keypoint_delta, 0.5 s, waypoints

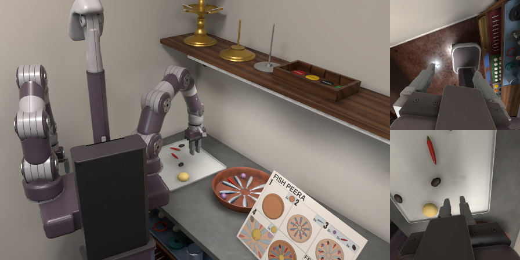R 28 1029 1655, 1 100 0, 81 0 59, 24. L -552 982 1364, 0 100 -1, 98 0 20, 94. Base. Camera 1118, 1 48 88, 100 -3 0

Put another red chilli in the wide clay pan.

R401517575500501501500501502 L500500501500500499500500499 B500500500
